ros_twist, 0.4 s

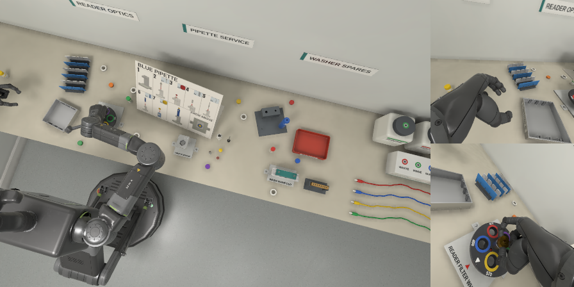R 485 52 69, 0 0 -100, 88 47 0, 6, tips 14 31 105, 30 62 107, 6 44 66, -10 40 59, -21 40 53. L 458 441 142, 14 -66 -74, -98 -20 0, 46, tips 15 -16 124, 23 -77 125, 6 -77 125, -10 -40 66, -21 -39 59. Base. Camera 274 -586 1357, 18 4 -98, 26 -97 0

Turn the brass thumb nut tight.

right_twist: {linear: {x: -0.003, y: 0.002, z: -0.002}, angular: {x: -0.01, y: -0.01, z: -2.00}}
right_gripper: {position: 0.000}
right_thumb: {thumb_x: 0.003, thumb_y: -0.019, thumb_z: 0.008}
right_index: {index_x: -0.004, index_y: 0.018, index_z: 0.012}
right_middle: {middle_x: 0.000, middle_y: 0.003, middle_z: -0.008}
right_ring: {ring_x: -0.002, ring_y: 0.004, ring_z: -0.007}
right_little: {little_x: -0.001, little_y: 0.002, little_z: -0.003}
left_twist: {linear: {x: 0.000, y: 0.001, z: -0.001}, angular: {x: 0.00, y: 0.00, z: 0.00}}
left_gripper: {position: 0.046}
left_thumb: {thumb_x: 0.000, thumb_y: 0.000, thumb_z: 0.000}
left_index: {index_x: 0.000, index_y: 0.000, index_z: 0.000}
left_middle: {middle_x: 0.000, middle_y: 0.000, middle_z: 0.000}
left_ring: {ring_x: 0.000, ring_y: 0.000, ring_z: 0.000}
left_little: {little_x: 0.000, little_y: 0.000, little_z: 0.000}
cmd_vel: {linear: {x: 0.000, y: 0.000}, angular: {z: 0.000}}
